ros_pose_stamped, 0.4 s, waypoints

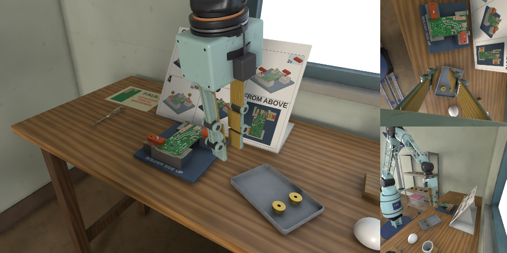R 821 -41 125, 18 -7 -98, 93 -31 19, 35. Camera 388 -218 440, 73 45 -51, 54 -84 1
pose: {position: {x: 0.8215, y: -0.0412, z: 0.1252}, orientation: {x: 0.808, y: 0.581, z: 0.055, w: 0.080}}
gripper: {position: 0.0355}

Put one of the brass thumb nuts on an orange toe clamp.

pose: {position: {x: 0.8189, y: -0.1198, z: 0.1086}, orientation: {x: 0.660, y: 0.750, z: 0.010, w: 0.050}}
